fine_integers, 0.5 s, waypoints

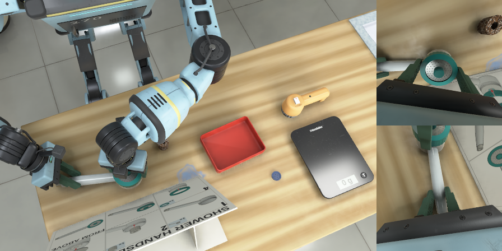R 552 -182 24, 31 48 -82, 95 -11 29, 27. L 574 -37 46, 1 0 -100, 42 91 0, 79. Base. Camera 874 6 997, -37 15 -92, 28 96 4
55223,-18225,2400,-20642,-19908,-8796,2659,57354,-3728,4565,6701,30569,12,7945,0,0,0

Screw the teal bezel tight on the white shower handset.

55292,-18210,2381,-20527,-20068,-8777,0,57187,-3796,4562,9018,29993,-57,6910,-1,0,0
